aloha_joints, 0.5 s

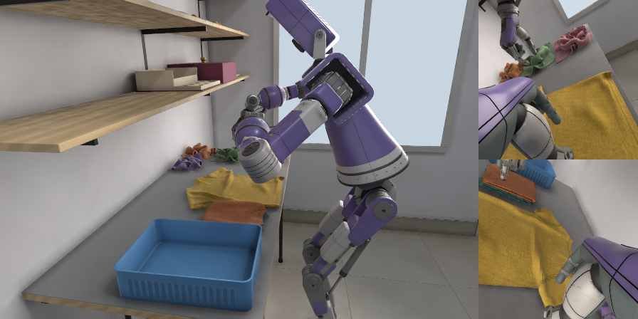R joints 67 77 -57 106 103 -51 -45, 438 -290 149, 0 0 -100, 49 87 0, 22, tips 15 22 124, 15 73 125, 6 44 74, -10 40 66. L joints 71 42 -70 134 54 -66 11, 326 0 153, 0 0 -100, -30 95 0, 23, tips 15 -21 124, 15 -73 125, 6 -43 74, -10 -40 66. Torso joints 452. Base. Camera 130 1168 569, 21 -93 -32, -98 -21 -3
[1.239, 0.742, -1.216, 2.346, 0.942, -1.161, 0.191, 0.24, 0.015, -0.021, 0.124, 0.015, -0.073, 0.125, 0.006, -0.043, 0.074, -0.010, -0.040, 0.066, 1.164, 1.339, -0.992, 1.842, 1.789, -0.897, -0.780, 0.23, 0.015, 0.022, 0.124, 0.015, 0.073, 0.125, 0.006, 0.044, 0.074, -0.010, 0.040, 0.066, 0.452, 0.000, 0.000, 0.000]

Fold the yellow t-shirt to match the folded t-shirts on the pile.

[1.226, 0.453, -1.337, 2.221, 0.837, -1.209, 0.165, 0.23, 0.015, -0.021, 0.124, 0.015, -0.072, 0.125, 0.006, -0.043, 0.075, -0.010, -0.040, 0.066, 1.213, 1.142, -0.977, 1.549, 1.820, -1.051, -1.022, 0.23, 0.015, 0.021, 0.124, 0.015, 0.072, 0.125, 0.006, 0.044, 0.075, -0.010, 0.040, 0.066, 0.452, 0.000, 0.000, 0.000]
